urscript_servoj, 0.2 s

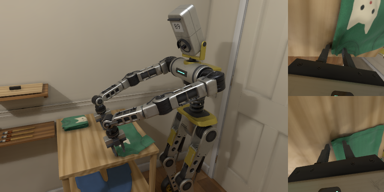R joints 68 17 -86 36 84 -85 108, 529 -218 803, -25 -1 -97, -97 -2 25, 40. L joints 71 -2 -101 26 98 -81 -62, 521 79 803, -25 -1 -97, -97 -2 25, 39. Torso joints 458. Base. Camera 748 950 1488, -36 -86 -36, -93 38 2
servoj([1.1802, 0.3028, -1.5043, 0.6366, 1.4665, -1.4801, 1.8844]) # right
rq_move(163) # right
servoj([1.2377, -0.0304, -1.7596, 0.4487, 1.7107, -1.4137, -1.0734]) # left
rq_move(163) # left
set_torso([0.458])
set_base([0.000, 0.000, 0.0000])

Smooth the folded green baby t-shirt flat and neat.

servoj([1.1839, 0.3160, -1.5045, 0.6646, 1.4566, -1.4634, 1.8917]) # right
servoj([1.2456, -0.0065, -1.7621, 0.4985, 1.6987, -1.3902, -1.0465]) # left
set_base([0.000, 0.000, -0.0002])
